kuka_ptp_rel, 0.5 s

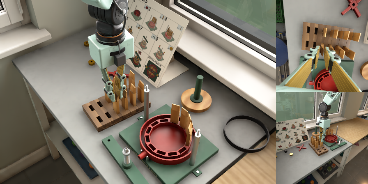R joints -19 42 106 0 32 -64, 741 252 124, 0 0 -100, 99 -11 0, 17. Torso joints 158. Base. Camera 319 -409 906, 44 55 -71, 78 -63 -1

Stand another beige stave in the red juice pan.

PTP_REL {A1 0.04, A2 1.67, A3 -0.05, A4 0.04, A5 -1.25, A6 -0.07}
GRIP(0.0)
